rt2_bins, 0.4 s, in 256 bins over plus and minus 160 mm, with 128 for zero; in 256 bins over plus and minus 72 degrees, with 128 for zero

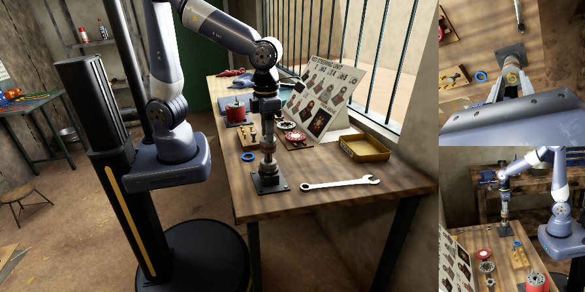R 356 -171 174, 0 0 -100, -1 -100 0, 34. Base. Camera 194 -766 491, 3 87 -48, 99 -10 -12

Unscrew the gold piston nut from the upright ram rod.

0 128 128 128 128 128 128 255 128 128 128
